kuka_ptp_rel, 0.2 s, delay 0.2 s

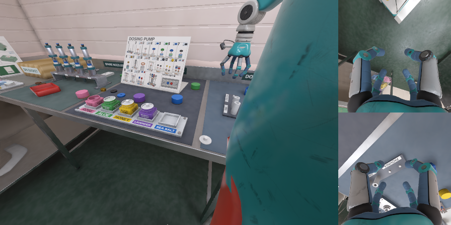R joints 51 123 -95 99 -63 50 -47, 200 -683 122, 1 -1 -100, -92 -40 0, 62, tips 0 -38 123, 38 0 123, 0 38 123, -38 0 123. L joints 74 64 -75 132 -96 82 -97, 334 218 137, 1 0 -100, -100 1 -1, 59, tips 0 36 123, 36 0 123, 0 -36 123, -36 0 123. Torso joints 482. Base. Head -54 34. Camera 128 -72 271, 48 -67 -57, -81 -58 0

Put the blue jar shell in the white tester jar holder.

R: PTP_REL {A1 -0.25, A2 -2.01, A3 -6.97, A4 -10.30, A5 10.55, A6 0.31, A7 -7.48}
R: GRIP(61.6)
L: GRIP(59.7)
